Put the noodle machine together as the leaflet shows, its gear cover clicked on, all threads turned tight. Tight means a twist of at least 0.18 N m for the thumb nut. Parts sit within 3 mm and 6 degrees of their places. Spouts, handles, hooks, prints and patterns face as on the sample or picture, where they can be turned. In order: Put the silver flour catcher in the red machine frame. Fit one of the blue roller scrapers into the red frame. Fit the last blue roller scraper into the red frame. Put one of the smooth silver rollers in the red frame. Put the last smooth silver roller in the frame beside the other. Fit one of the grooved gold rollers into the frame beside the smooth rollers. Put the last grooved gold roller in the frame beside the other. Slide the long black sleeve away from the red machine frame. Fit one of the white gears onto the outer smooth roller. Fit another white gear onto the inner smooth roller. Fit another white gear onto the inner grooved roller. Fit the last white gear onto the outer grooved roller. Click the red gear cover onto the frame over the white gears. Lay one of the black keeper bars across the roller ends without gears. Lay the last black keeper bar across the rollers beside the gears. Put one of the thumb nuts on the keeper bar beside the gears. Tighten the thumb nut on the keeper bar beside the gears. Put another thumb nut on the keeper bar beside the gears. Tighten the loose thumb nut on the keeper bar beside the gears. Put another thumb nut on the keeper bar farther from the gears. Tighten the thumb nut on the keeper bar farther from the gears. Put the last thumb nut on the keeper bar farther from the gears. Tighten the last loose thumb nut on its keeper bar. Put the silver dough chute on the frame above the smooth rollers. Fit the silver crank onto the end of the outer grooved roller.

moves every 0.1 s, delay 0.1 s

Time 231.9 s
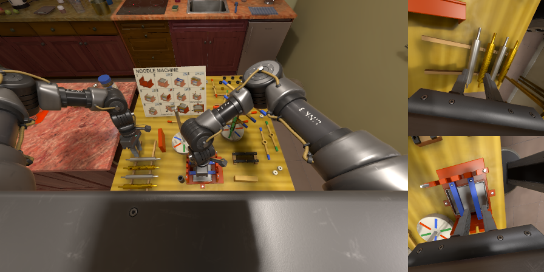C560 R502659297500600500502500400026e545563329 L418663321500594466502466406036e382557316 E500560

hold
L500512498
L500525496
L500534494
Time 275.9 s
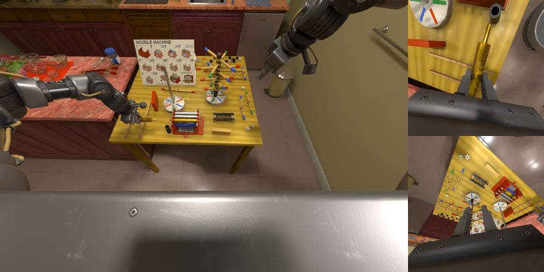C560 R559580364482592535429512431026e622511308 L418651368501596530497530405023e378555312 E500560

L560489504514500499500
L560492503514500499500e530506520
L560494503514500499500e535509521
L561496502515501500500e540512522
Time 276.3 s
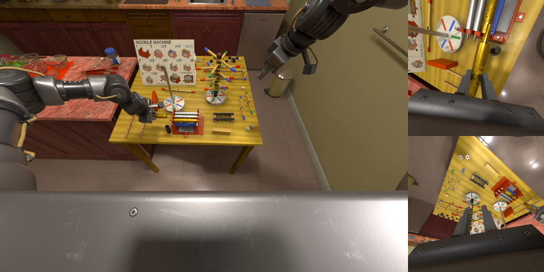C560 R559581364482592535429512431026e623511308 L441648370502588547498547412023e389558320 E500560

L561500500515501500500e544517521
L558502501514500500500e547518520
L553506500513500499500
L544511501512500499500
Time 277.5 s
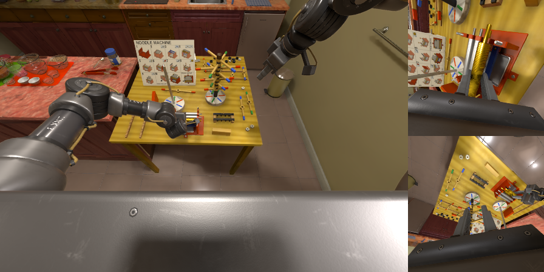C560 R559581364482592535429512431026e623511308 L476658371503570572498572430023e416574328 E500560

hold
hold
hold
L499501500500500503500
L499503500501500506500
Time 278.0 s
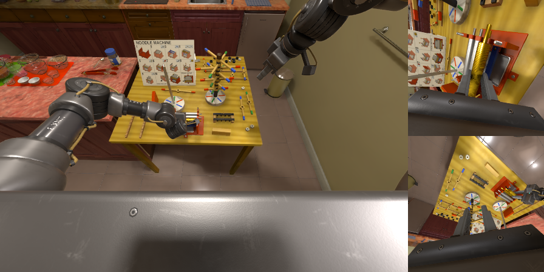C560 R559581364482592535429512431026e623511308 L476658371503569572498572431023e416574328 E500560

L499505500501500506500
L500506499
L500505500
L502503499500500499500
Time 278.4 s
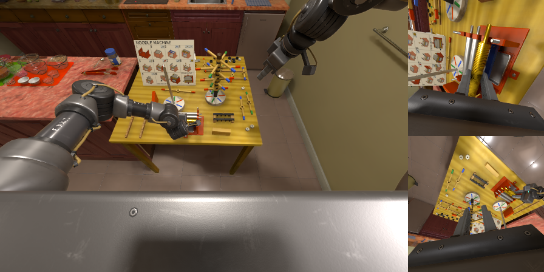C560 R559581364482592535429512431026e622511308 L475660371499569573493573431023e419576328 E500560

L502502500500500498500
L502503500500500496500
L500504500500500495500
L500505499
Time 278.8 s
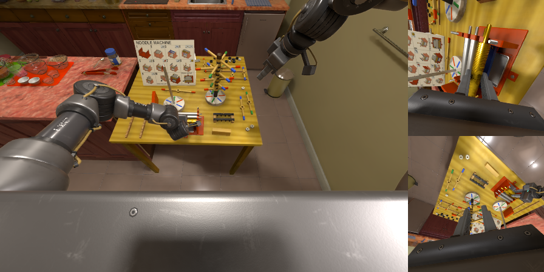C560 R559581364482592535429512431026e623511308 L476662371501569573496573431023e419575328 E500560

L499505499
L499506499500500499500
L499506500
L499506500
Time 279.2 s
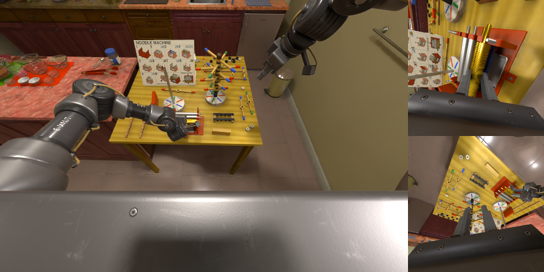C560 R559581364482592535429512431026e622511308 L475664371503569572497573431023e418575328 E500560

L500505500
L500506499
L501506499
L500506499
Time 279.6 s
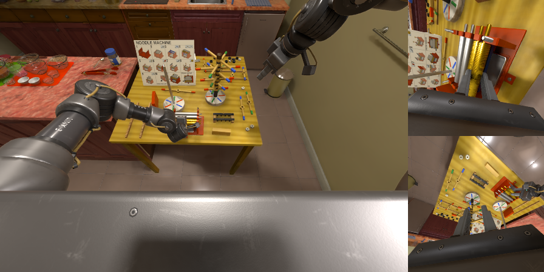C560 R559581364482592535429512431026e623511308 L475666371503569573498573431023e419576328 E500560

L500505500
L499504500
hold
hold
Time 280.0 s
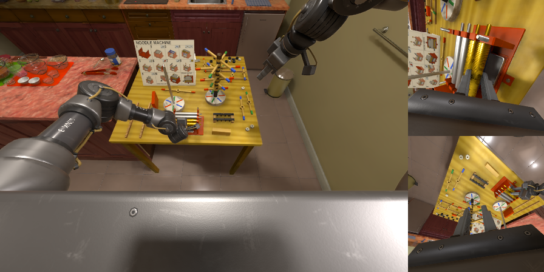C560 R559581364482592535429512431026e622511308 L475669371503569573498573431023e420577328 E500560

hold
L501501500500500500510
L501500500500500500508
hold
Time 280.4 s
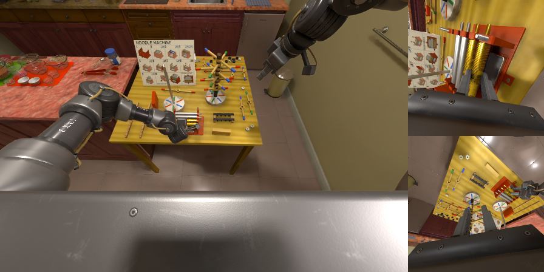C560 R559581364482592535429512431026e623511308 L475669371502569573497573431030e421577328 E500560

L500500500
L500499499
L499491494
L499482490
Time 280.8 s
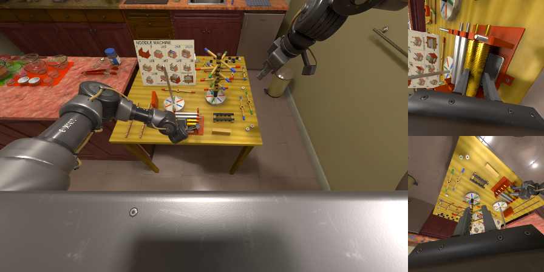C560 R559581364482592535429512431026e622511308 L475668370503569573497573431031e420577327 E500560

L499474490
L500472492
L500474495
L500480497
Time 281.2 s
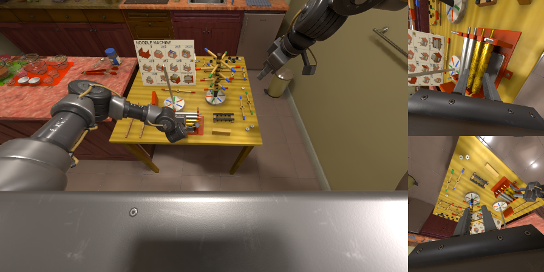C560 R559581364482592535429512431026e623511308 L475658367503569573497573431031e415575327 E500560

L500488499
L500495500
hold
hold
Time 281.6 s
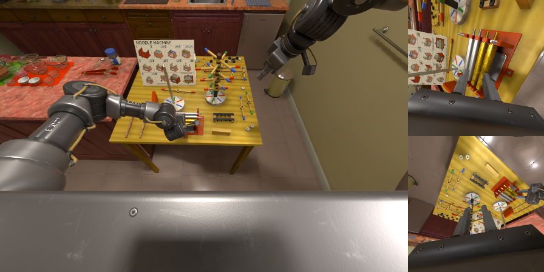C560 R559581364482592535429512431026e622511308 L475655366503569573497573431031e414575327 E500560

L492500499494498498511
L484500499487496496500
L473499499481494495500
L467499499476492495500
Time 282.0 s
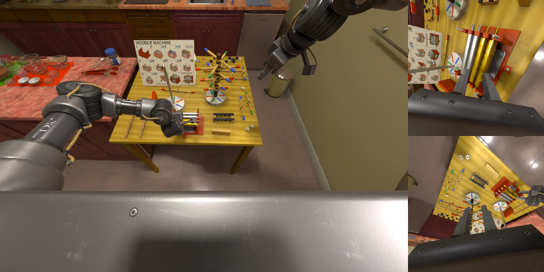C560 R559581364482592535429512431026e622511308 L470655366503578562503562422042e409573326 E500560

L462499498473490495500
L462500498472489495500
L464501499473489496500
L468504500475490498500
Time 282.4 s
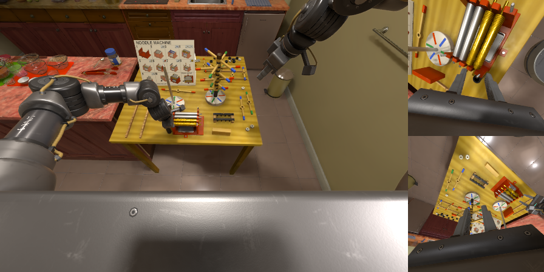C560 R559581364482592535429512431026e623511308 L457655366501593536516535408042e402568325 E500560

L475508502478491499500
L482511503482492499500
L491512504485494499500
L496511503489495500500
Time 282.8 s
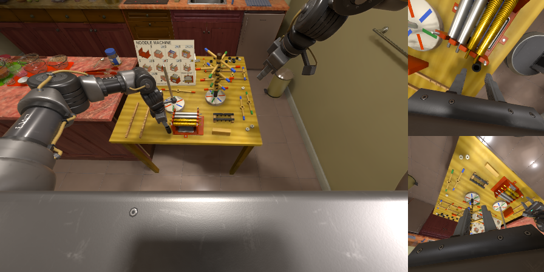C560 R559581364482592535429512431026e623511308 L448659367501600506529506404042e405567326 E500560

L500507502
L500503500498499501500
hold
L500499500500500500500
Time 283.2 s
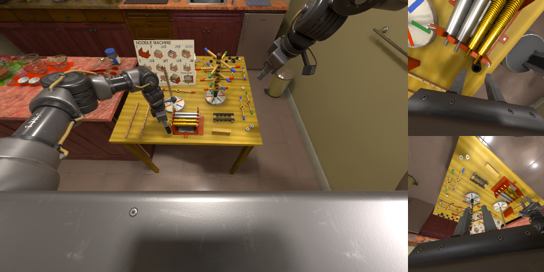C560 R559581364482592535429512431026e622511308 L448661367500600500531500405042e409568327 E500560

L499500500
L499506500
L499516498
L499526498
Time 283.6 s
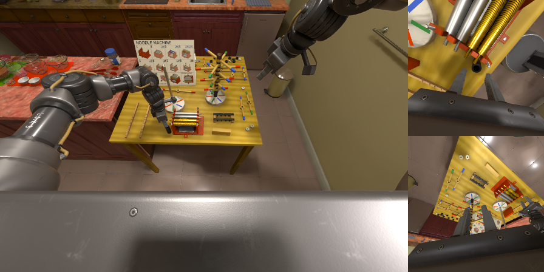C560 R559581364482592535429512431026e623511308 L448663367500600501531500405042e409569327 E500560

L499531498
L499529499
L500525499500500500500
L500516500
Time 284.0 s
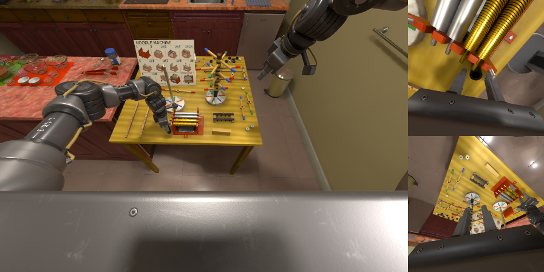C560 R559581364482592535429512431026e623511308 L447674367500600500531500405042e412576326 E500560

hold
hold
L500500500
hold
L500500500500500500481
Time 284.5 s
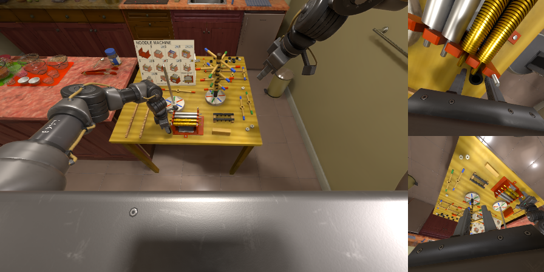C560 R559581364482592535429512431026e623511308 L447676367500600500531500405042e413577326 E500560

hold
hold
hold
hold
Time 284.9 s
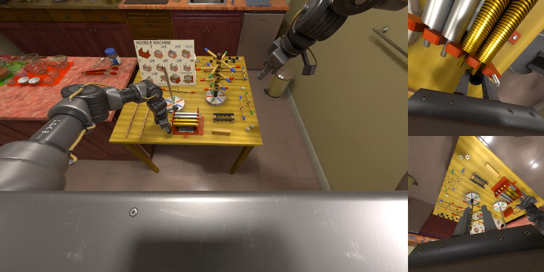C560 R559581364482592535429512431026e623511308 L447676367500600500531500405026e413577326 E500560

hold
L500500500500500500496
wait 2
L499498500
L497496501
L489495503
L482496505
L476499507
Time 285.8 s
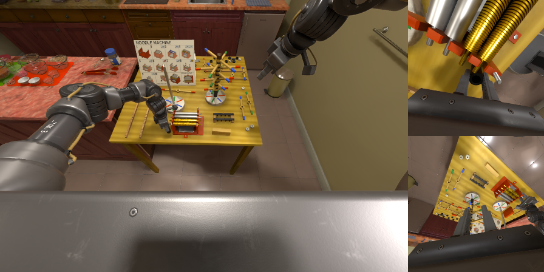C560 R559581364482592535429512431026e622511308 L445675368500600500531500405026e411576326 E500560

L477501507
L484504505
L492504503
hold
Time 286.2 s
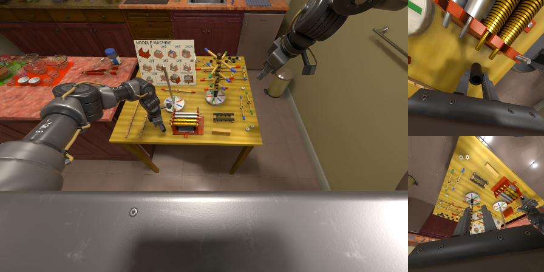C560 R559581364482592535429512431026e623511308 L438676370500600500531500405026e410576325 E500560

L500501500
hold
hold
hold
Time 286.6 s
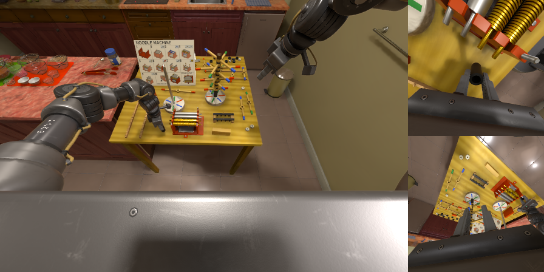C560 R559581364482592535429512431026e622511308 L437676370500600500531500405026e410576325 E500560

L500500500500500500516
hold
hold
hold
L500495500
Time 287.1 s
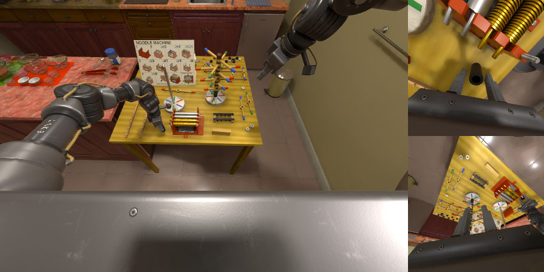C560 R559581364482592535429512431026e622511308 L437676370500600500531500405042e410576325 E500560

L500487500
L499480500
L499478499
L500479499
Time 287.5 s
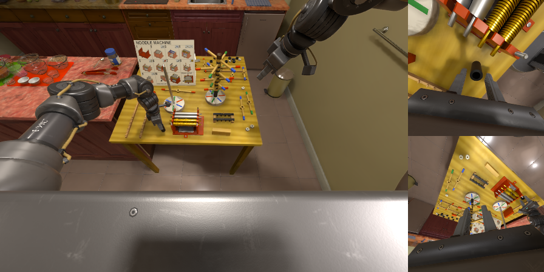C560 R559581364482592535429512431026e622511308 L437670370500600500531500405042e407572325 E500560

L501482500
L500488500
hold
hold
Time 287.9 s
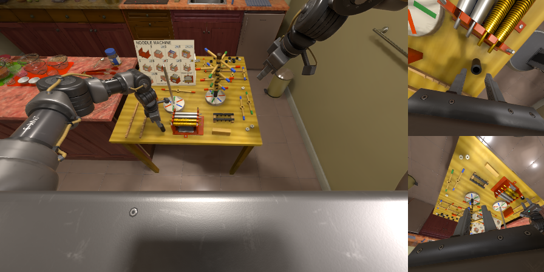C560 R559581364482592535429512431026e622511308 L437665370500600500531500405042e405569326 E500560

L500500500
hold
R500500499500500499500 L501497500
R501501498502498494500 L502487499501499499500
R501502497503495488500 L504475498503498498500
R501503495504492482500e472476507 L505461497505496498500
